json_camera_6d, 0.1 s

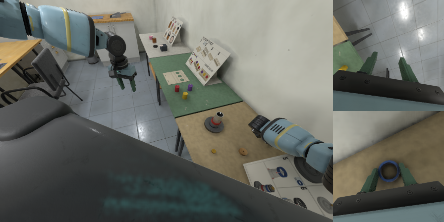R 603 157 664, 70 44 56, 3 77 -64, 52. L -198 -119 581, 0 64 77, -96 -22 18, 55. Camera 630, 0 -64 -77
{"right": {"position": [0.603, 0.157, 0.664], "rotation": [0.710, -0.467, -0.526, 0.028, 0.766, -0.642], "gripper": 0.052}, "left": {"position": [-0.198, -0.119, 0.581], "rotation": [-0.284, 0.738, -0.612, -0.959, -0.217, 0.183], "gripper": 0.055}}

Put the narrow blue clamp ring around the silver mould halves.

{"right": {"position": [0.602, 0.152, 0.657], "rotation": [0.711, -0.467, -0.525, 0.030, 0.767, -0.642], "gripper": 0.044}, "left": {"position": [-0.198, -0.119, 0.581], "rotation": [-0.284, 0.738, -0.612, -0.959, -0.217, 0.183], "gripper": 0.055}}
